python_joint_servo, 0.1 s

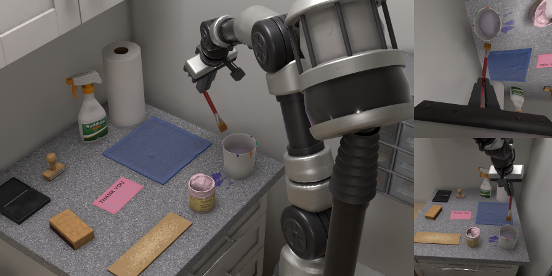R joints 22 19 -10 102 0 28 -13, 539 -323 1140, 41 -31 -86, 33 93 -18, 9. Torso joints 263. Camera -378 891 2149, 47 -63 -61, -81 -59 -1
arm.servo_j([0.380, 0.339, -0.181, 1.776, -0.002, 0.491, -0.234])
arm.gripper.move(0.009)
torso.move(0.263)

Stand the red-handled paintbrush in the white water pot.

arm.servo_j([0.390, 0.222, -0.254, 1.961, 0.063, 0.351, -0.060])
arm.gripper.move(0.004)
